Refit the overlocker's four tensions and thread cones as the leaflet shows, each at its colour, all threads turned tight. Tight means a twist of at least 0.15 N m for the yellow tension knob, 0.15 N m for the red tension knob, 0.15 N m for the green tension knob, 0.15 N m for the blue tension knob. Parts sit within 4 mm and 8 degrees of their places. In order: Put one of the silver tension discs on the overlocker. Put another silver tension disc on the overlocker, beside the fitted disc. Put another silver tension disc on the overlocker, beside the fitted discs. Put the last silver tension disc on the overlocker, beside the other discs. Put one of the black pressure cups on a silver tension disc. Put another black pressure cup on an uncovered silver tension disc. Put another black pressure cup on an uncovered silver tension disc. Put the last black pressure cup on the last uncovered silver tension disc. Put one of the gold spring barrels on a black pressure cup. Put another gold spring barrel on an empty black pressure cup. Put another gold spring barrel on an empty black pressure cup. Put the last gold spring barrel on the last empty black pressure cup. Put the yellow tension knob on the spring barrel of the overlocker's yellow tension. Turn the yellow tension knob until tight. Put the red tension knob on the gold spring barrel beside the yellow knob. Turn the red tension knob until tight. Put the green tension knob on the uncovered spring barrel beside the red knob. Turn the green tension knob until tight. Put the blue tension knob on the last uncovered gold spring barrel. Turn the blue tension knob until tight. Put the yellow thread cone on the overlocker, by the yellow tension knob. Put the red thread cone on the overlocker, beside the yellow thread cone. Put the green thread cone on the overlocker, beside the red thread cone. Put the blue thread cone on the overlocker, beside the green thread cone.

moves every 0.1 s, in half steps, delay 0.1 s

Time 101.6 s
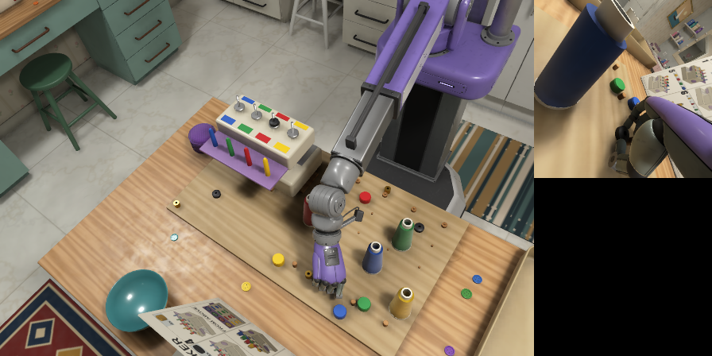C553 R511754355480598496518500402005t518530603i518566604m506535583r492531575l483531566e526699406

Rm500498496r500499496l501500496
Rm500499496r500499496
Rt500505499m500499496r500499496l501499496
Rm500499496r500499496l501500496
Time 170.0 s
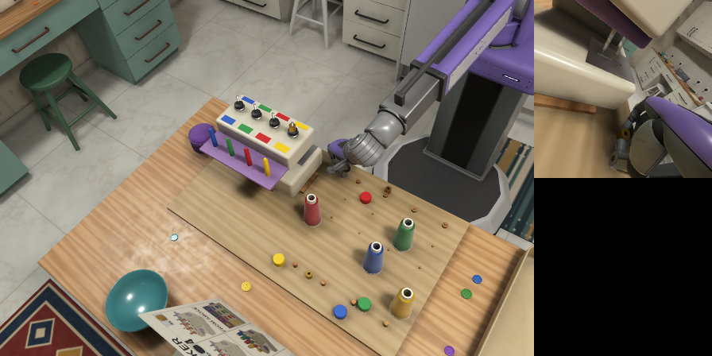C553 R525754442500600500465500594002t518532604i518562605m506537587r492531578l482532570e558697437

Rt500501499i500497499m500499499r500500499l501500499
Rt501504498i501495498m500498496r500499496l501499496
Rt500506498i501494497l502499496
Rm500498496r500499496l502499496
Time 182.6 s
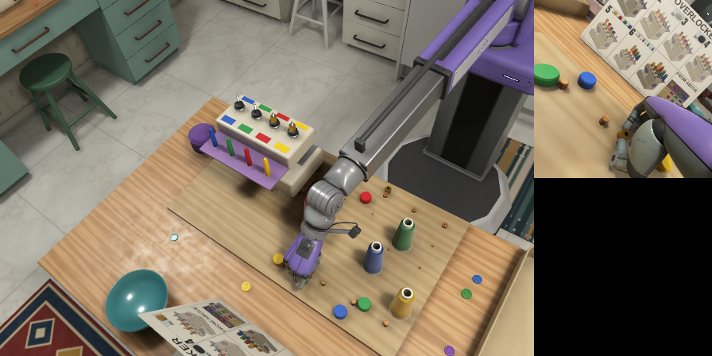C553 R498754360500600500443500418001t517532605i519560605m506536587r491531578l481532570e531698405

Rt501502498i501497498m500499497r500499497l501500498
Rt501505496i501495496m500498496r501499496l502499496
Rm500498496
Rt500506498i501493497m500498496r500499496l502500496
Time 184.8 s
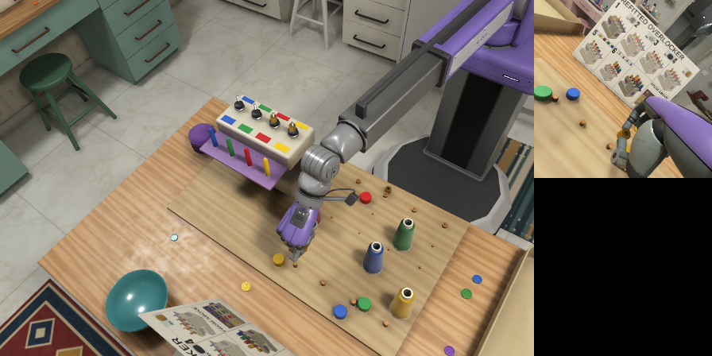C553 R496729369499600500444499417000t517534604i519560605m507533570r492529565l483531556e530678413

R476428588
R477434590500496500500
R477436592
R475436594500498500500
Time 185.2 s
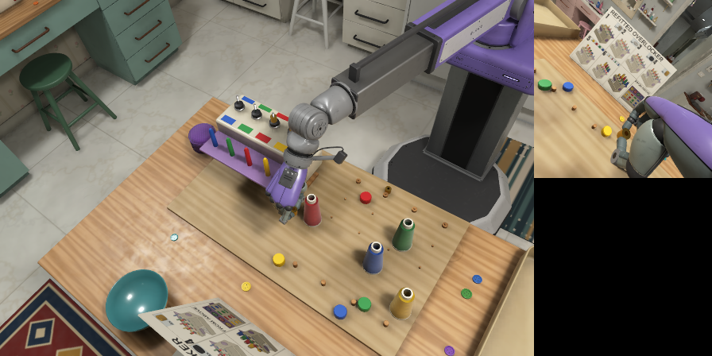C553 R492714386499600500446500416000t517534604i519560605m507533570r492529565l483531556e526665428

R475438594502498499500
R475438594502496499500
R475440594
R473444598500496500500
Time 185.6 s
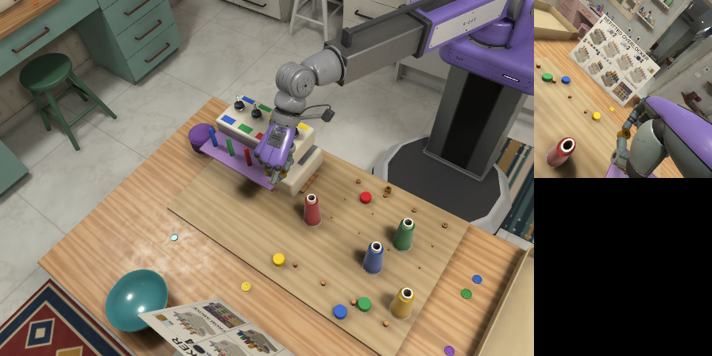C553 R486700407500600500448500415000t517534604i519560605m507533570r492529565l483531556e522652448

R471448599
R468454601500496500500
R468460601
R466466605502496499500
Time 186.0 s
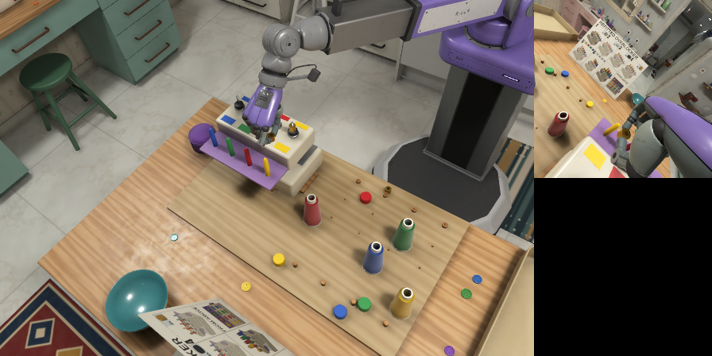C553 R480691427499600499450499414000t517534604i519560605m507533570r492529565l483531556e516644466

R465472606
R465480604
R466494595500498500500
R471506582
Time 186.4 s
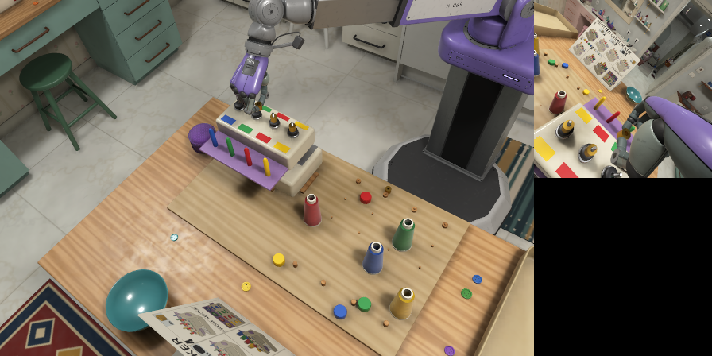C553 R473686447500600500451500413000t517534604i519560605m507533570r492529565l483531556e510640483

R480520557500498500500
R492528529
R500526510
R502518503
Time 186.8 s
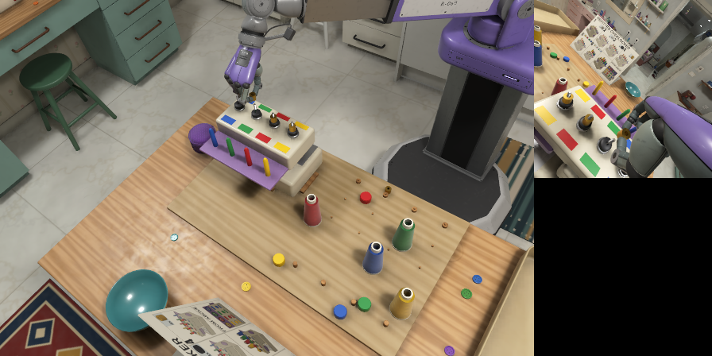C553 R471691455500600499452499412000t517534604i519560605m507533570r492529565l483531556e507644490

hold
R501504502
hold
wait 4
R503500500
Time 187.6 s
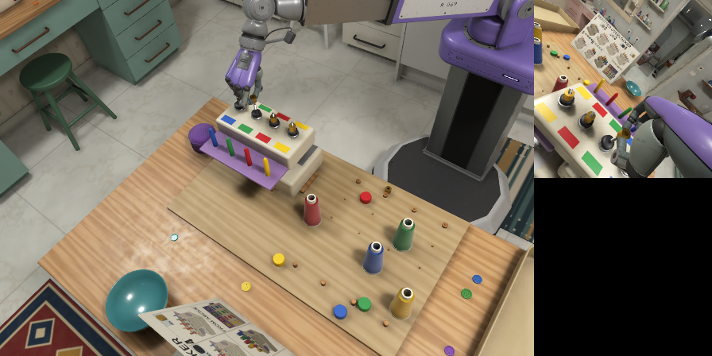C553 R471692455500600500452500412000t517534604i519560605m507533570r492529565l483531556e507645490

hold
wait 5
R504506502
R504512502
R504514502
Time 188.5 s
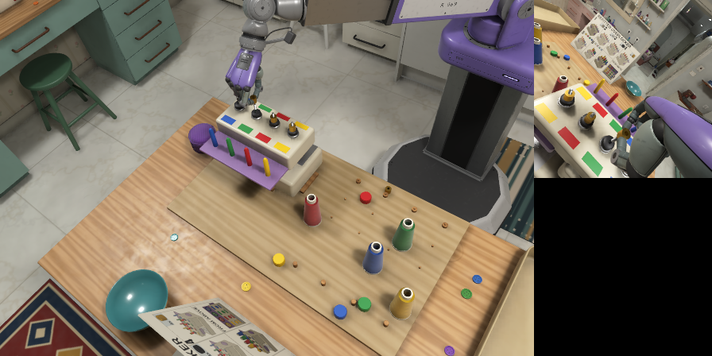C553 R471693455500600500452500412000t517534604i519560605m507533570r492529565l483531556e508646489

R501512502
R501510502
R501508502
hold
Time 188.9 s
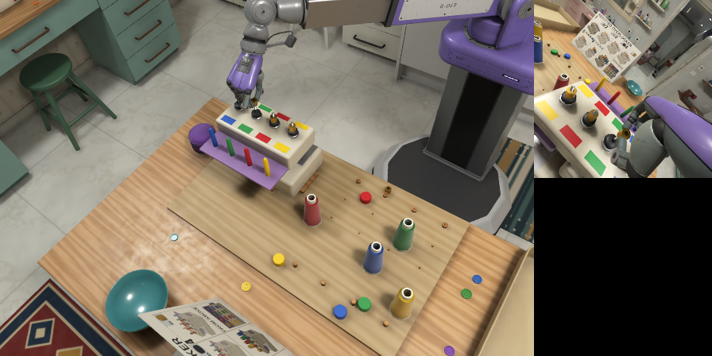C553 R471695454500600500452500412000t517534604i519560605m507533570r492529565l483531556e508648489

hold
hold
R501516502
R501528502
R501530502
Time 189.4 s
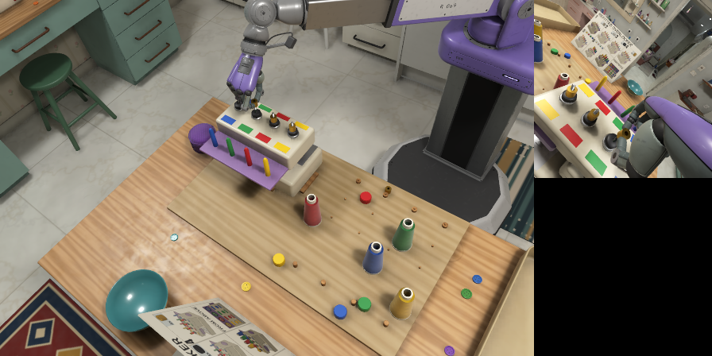C553 R471696454500600500452500412000t517534604i519560605m507533570r492529565l483531556e508649489

R502522503t500504498i501494497
R504512502t500501499i500498499
Rt500499500i500501500r500500501
R501500502r500500501
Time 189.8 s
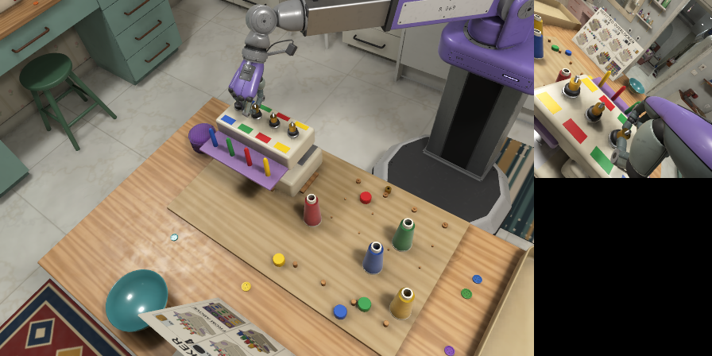C553 R471701455500600500452500412000t518534605i518561605m507533570r492529565l483531556e508653489

Rt500499500r500500499
R501500502t500499500i500501500r500500499
Rt500496500i500503500
Rt500492501i499508501m500500505r500500503l500499504
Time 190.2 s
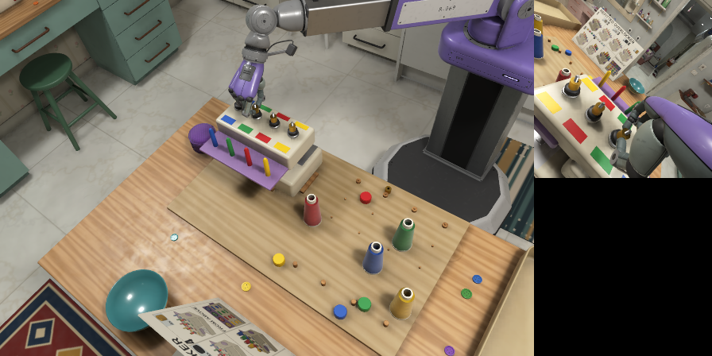C553 R471701455500600500452500412000t518532605i518562605m507533570r492529565l483531557e508653489

Rt500494500i499506500m500501510r499501506l500500504
Rt500498499i499503500m500501511l499500509
Rm500502510l500500505
Rm499503507r500501503l500500506
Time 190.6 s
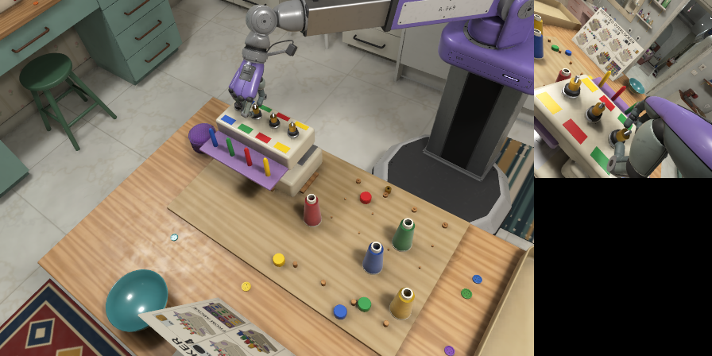C553 R471701454500600500452500412009t518526604i517568605m507533580r492529571l482531563e508653489

Rr500501503l500500505
Rm500501503r500501503
Rm500501502r500501503
Rr500501503l500501502
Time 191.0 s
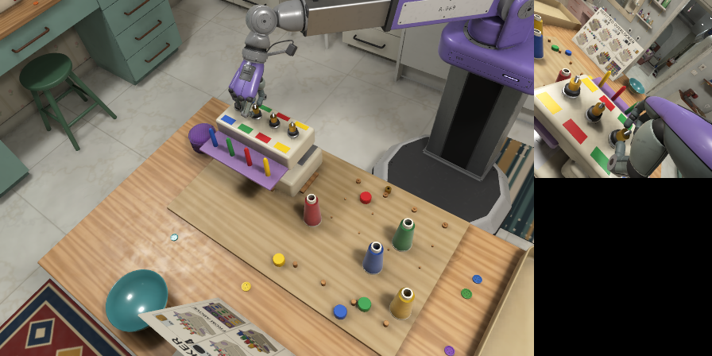C553 R471701454500600500452500412009t518527604i517568605m506535586r492531576l482531568e508653489

R501494502
R501484502l500501502
R506470501500502500500t500499500i500501500l500501502
R512458499500504500500
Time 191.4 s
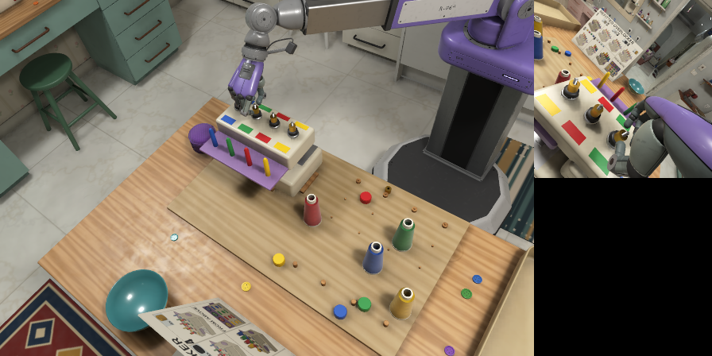C553 R471698454500600500452500413010t518527604i517568605m506536586r492531578l482532570e508650489

R530456493500512500500
R551462485500524500500
R569476479500532500500
R578486474500536500500
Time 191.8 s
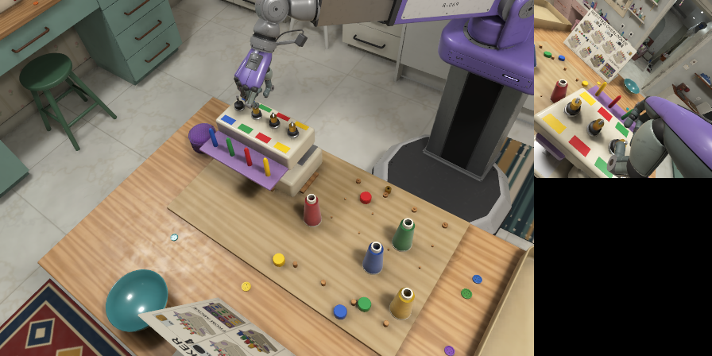C553 R480690451500600500440500420011t518527604i517569605m506536586r492532578l482532570e520644486

R580496473500538500500
R580500470500540500500
R578504471500540500500
R576510471500538500500
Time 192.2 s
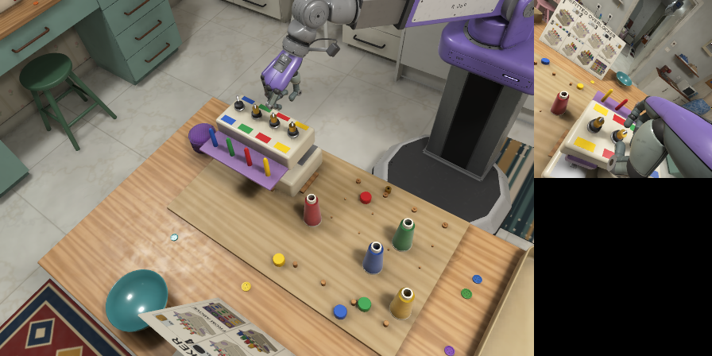C553 R495690445500600500420500440011t518527604i517569605m506536586r492532578l482532570e540645478

R573516471500538500500
R572518469500540500500
R570522470500540500500
R570526470502540499500
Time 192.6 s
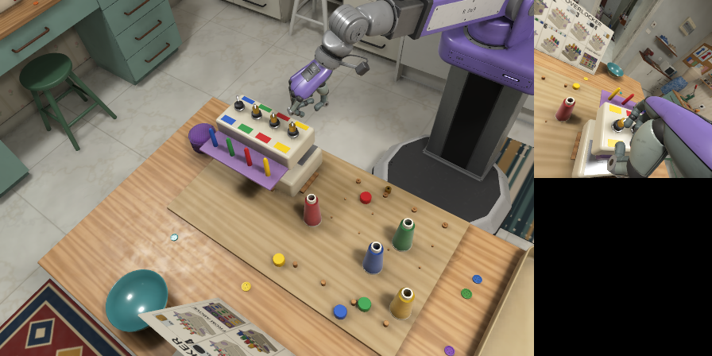C553 R510693439499600500407499464011t518527604i517569605m506536586r492532578l482532570e558648468

R569530469502540499500
R569532469500540500500
R570536470500538500500
R572538469499538498500
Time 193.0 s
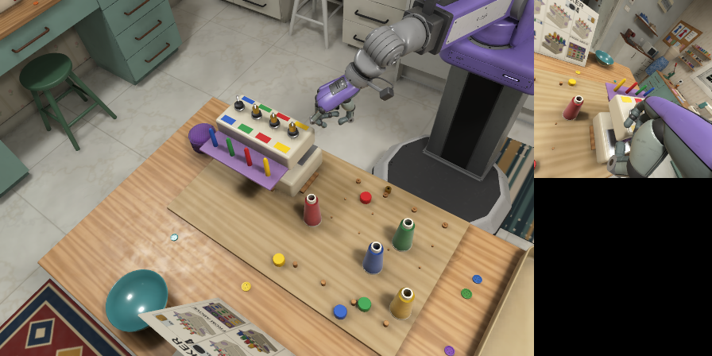C553 R523700432499600500400499490011t518527604i517569605m506536586r492532578l482532570e572654458

R573538471499540498500
R574540472500540500500
R574544472500538500500
R577550473500538497500
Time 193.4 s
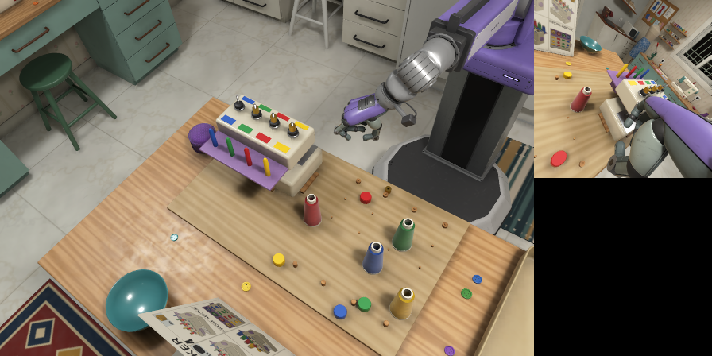C553 R538708426499600500402499518011t518527604i517569605m506536586r492532578l482532570e585660447

R577558473500538497500
R574570475500538497500
R566586478499532498500
R554596485499526498500
